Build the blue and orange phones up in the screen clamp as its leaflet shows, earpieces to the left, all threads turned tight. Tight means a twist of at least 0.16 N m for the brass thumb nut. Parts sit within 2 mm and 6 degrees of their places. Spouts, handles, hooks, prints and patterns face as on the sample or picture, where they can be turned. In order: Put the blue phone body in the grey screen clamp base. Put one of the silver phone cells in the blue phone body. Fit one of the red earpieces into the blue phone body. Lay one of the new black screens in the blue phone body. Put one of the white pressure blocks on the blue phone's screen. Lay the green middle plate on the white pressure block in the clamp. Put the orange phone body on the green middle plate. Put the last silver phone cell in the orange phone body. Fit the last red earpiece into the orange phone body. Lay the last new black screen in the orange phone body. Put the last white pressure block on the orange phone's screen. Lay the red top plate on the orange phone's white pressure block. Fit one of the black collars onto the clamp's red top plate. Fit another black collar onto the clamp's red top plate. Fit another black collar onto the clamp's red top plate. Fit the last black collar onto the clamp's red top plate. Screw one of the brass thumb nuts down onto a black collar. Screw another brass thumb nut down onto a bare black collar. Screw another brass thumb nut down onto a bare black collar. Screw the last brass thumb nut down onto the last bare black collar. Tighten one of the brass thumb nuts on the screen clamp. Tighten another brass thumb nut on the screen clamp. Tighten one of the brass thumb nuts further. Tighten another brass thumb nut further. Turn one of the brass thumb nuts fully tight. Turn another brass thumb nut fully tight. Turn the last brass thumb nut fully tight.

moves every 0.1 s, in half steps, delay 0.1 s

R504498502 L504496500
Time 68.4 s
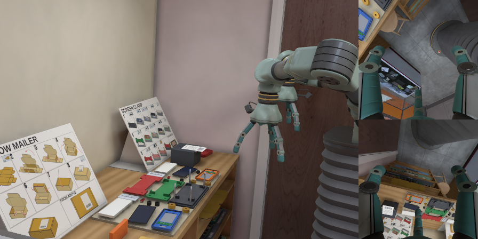C512 R606580642500600500447500415142t500418647i571541647m429541647e639535702 L570585555500600500553500585142t500582647i571459647m429459647e593511490

B503501500
B511502500
B521505500
B532507500
L491502504 B540509500
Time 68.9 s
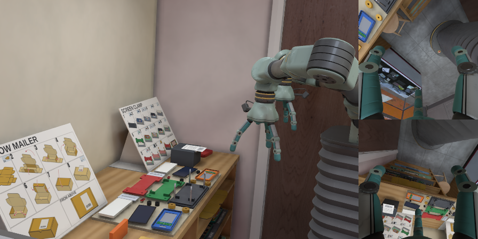C512 R602580644500600500447500415142t500418647i571541647m429541647e635535704 L566584557500600500553500585142t500582647i571459647m429459647e589511492

B547511500
B550512500
R505496498 B551512500
B548511500
B544510500
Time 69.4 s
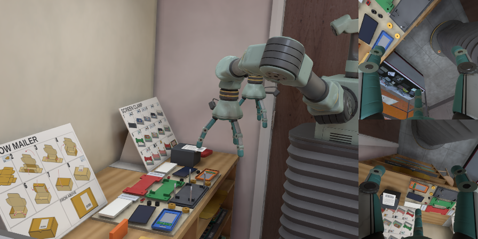C512 R575581653501600500447500415142t500418647i571541647m429541647e612535712 L540585566501600500553500585142t500582647i571459647m429459647e566511500

B537508500
B529506500
B519504500
hold
hold
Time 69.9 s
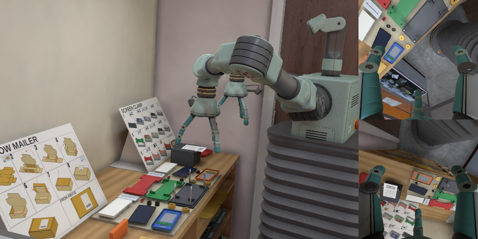C512 R560581658501600500447500415142t500418647i571541647m429541647e595535718 L524585571501600500553500585142t500582647i571459647m429459647e549511505

hold
hold
hold
hold
hold
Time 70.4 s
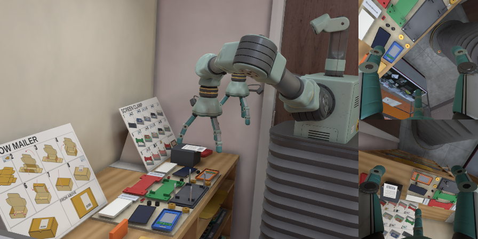C512 R562580657500600500447500415142t500418647i571541647m429541647e595535718 L526585571500600500553500585142t500582647i571459647m429459647e548511506

hold
hold
hold
hold
hold
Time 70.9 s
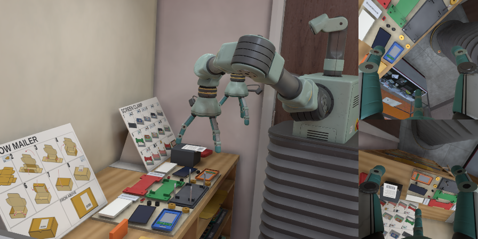C512 R561580657500600500447500415142t500418647i571541647m429541647e594535718 L526585571500600500553500585142t500582647i571459647m429459647e548511506

hold
L501498498500496500500
L501496494500490500500
L502496487502482501500
L500496482502474501500
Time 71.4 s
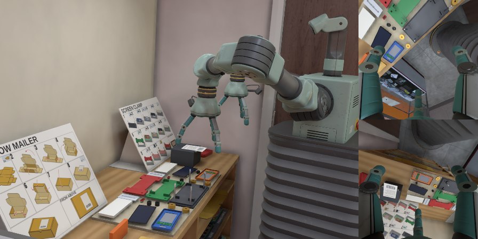C512 R561580658500600500447500415142t500418647i571541647m429541647e594535718 L525585570500600500550500587142t500582647i571459647m429459647e548512505

L497498479502466501500
L495500475502460501500e512516481
L496502473502452501500e515516479
L496504471504446500500e517526475
L496508471505440498500
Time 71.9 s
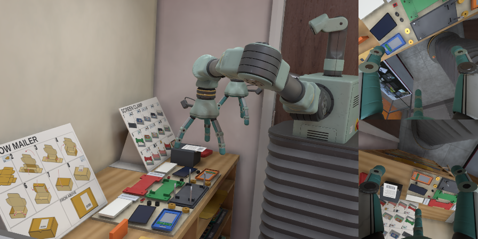C512 R561580658500600500447500415142t500418647i571541647m429541647e594535718 L524586565500600502522498598142t500582647i571459647m429459647e552516500

L498510472506436496500
L500514473505432494500
L500516478505430494500e506552479
L500520482506426492500e505554480
L500522491504424491500e500560482
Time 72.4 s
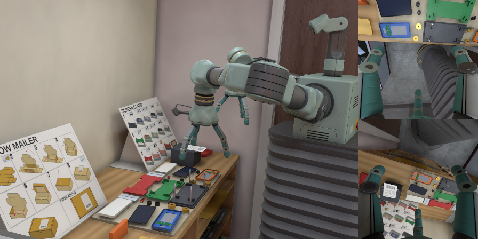C512 R561580658500600500447500415142t500418647i571541647m429541647e595535718 L523589560501600507475493597142t500582647i571459647m429459647e555526493

L501526498505424489500e495566488
L502526505504426487500e486570497
L500526513503426486500e479572503
L501524521501428485500e472566511
L499522529501430485500
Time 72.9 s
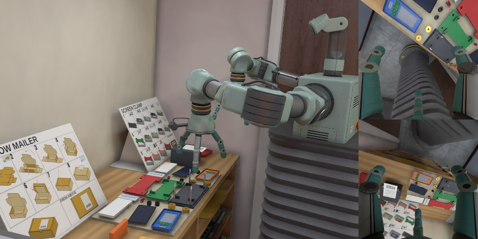C512 R561580658500600500447500415142t500418647i571541647m429541647e595535718 L522595560505599513420496560142t500582647i571459647m429459647e554540491

Re499500497 L498518535498432486500e463558524
Re499500497 L496516538496434487500e460554531
L495510542495436488500e454544538
L494506544492440489500e453534541
L495500547491442491500e453526546
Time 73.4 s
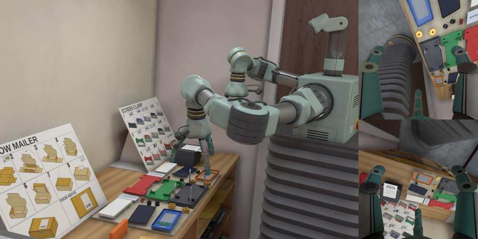C512 R561580658500600500447500415142t500418647i571541647m429541647e595535718 L520600569508599515401506512142t500582647i571459647m429459647e547552496

L493494546490446493500e452512547
L494492544488448496500e454504547
L492490538487452498500e458500544
L493484537488454501500e462496546
L492482534490458502500e465490543
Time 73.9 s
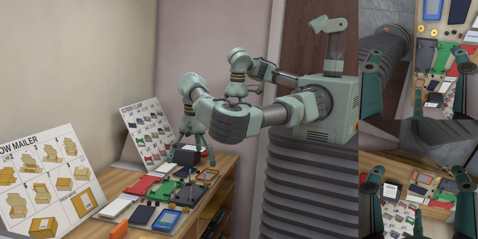C512 R561580658500600500447500415142t500418647i571541647m429541647e595535718 L518599578507599509405510470142t500582647i571459647m429459647e537554506

L492482530489462504500e468486542
L493486523490466506500e473484536
L495484520490470506500e477484529
L496484518493474505500e481484524
L497484514494480504500e484486523
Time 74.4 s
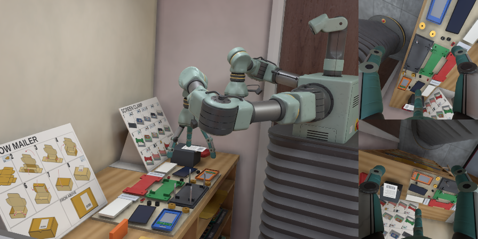C512 R561580658500600500447500415142t500418647i571541647m429541647e594535718 L515596584502600503417503444142t500582647i571459647m429459647e530551514

L499486511496484504500e487488518
L501490507496490503500
hold
L502496501500498500500
hold
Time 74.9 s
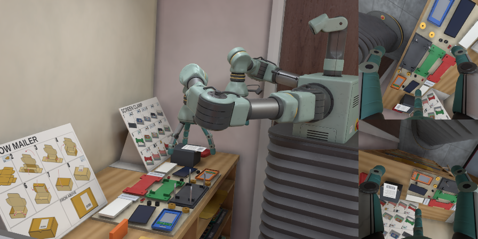C512 R561580658500600500447500415142t500418647i571541647m429541647e594535718 L515594586500600500423500436142t500582647i571459647m429459647e528549518

hold
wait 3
L505496503
L505494503
hold
hold
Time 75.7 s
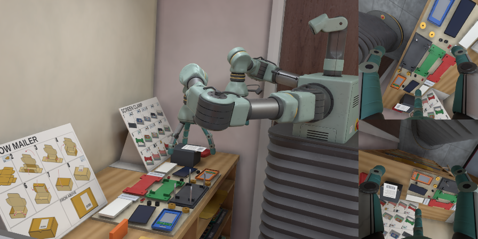C512 R561580658500600500447500415142t500418647i571541647m429541647e594535718 L515594586500600500423500436142t500582647i571459647m429459647e528549518

hold
R504486500 L501504489499506502500t500495500i496503500m504503500
R504470500 L496516476499516502500t500491500i492505500m508505500
R503442499 L489534450500530500500t500488500i490506500m510506500
R503418499 L485548428500544500500t500490500i490505500m510505500
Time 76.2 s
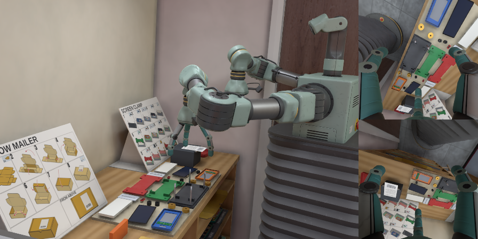C512 R561578658500600500447500415142t500418647i571541647m429541647e595533718 L514595584500600500421500439137t500577647i567462647m433462647e529549516

R503392499 L480560410500554500500t500493500i490505500m510505500
R504374500 L479564404500560500500t500495500i490505500m510505500
R504358500 L477568403500562500500t500495500i496502500m504502500
R504352500 L477568403499562502500t500494500i497502500m504502500
R504352500 L475570403499562502500t500499500i496503500m504503500
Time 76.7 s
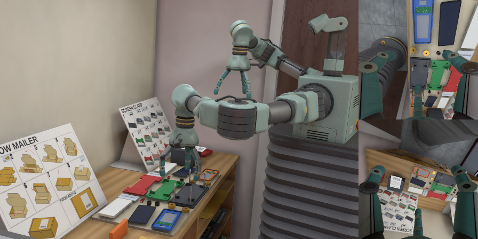C512 R561551657500600500447500415142t500418647i571541647m429541647e598515714 L509610563501600500402501480107t500563647i552469647m448469647e541551502

R504360502 L476568405499560502500t500490501i480512499m520512499
R504376502 L479568416499554502500t500497500i499501500m500501500
R504396502 L484564434499544502500t500494500i496502500m504502500
R504424500 L491558460500528500500t500502499i509495500m491495500
R504448502 L496548480
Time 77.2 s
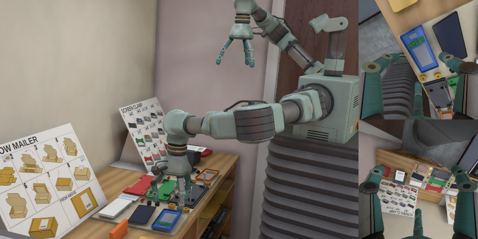C512 R561522657501600500447500415142t500418647i571541647m429541647e607492704 L503627543500600500402500522090t500556647i545474647m455474647e550551494

R504474502 L502532496
R504488502 L502516501
L504504502499500502500
hold
hold
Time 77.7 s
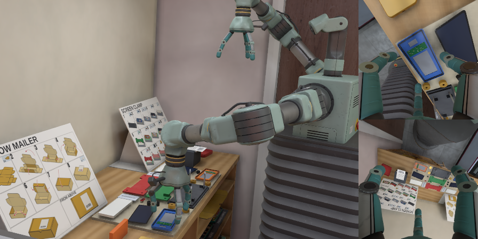C512 R561518658501600500447500415142t500418647i571541647m429541647e610487700 L503633542500600500403500525099t500558647i550471647m450471647e550552494

hold
hold
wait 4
R508498502
hold
hold
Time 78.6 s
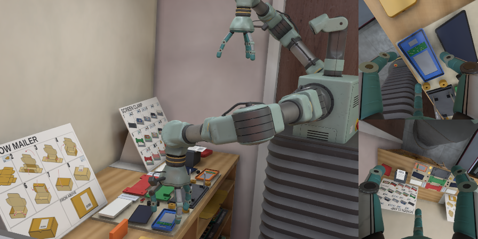C512 R561518657500600500447500415142t500418647i571541647m429541647e610487700 L503633542500600500403500525100t500558647i550471647m450471647e550552494

hold
hold
R504496502 L502508501
L502518501
L504524502
L503524504502500501500
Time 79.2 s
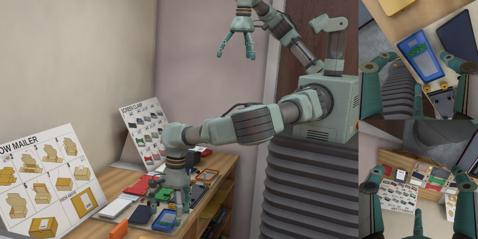C512 R562517658500600500447500415142t500418647i571541647m429541647e610487700 L503635542500600500403500525100t500558647i550471647m450471647e549552494

L504518502
L502510501t500494500i497502500m503502500
L500502500500500500500t500486500i490506500m510506500
L499500502
Lt500503500i499500500m501500500
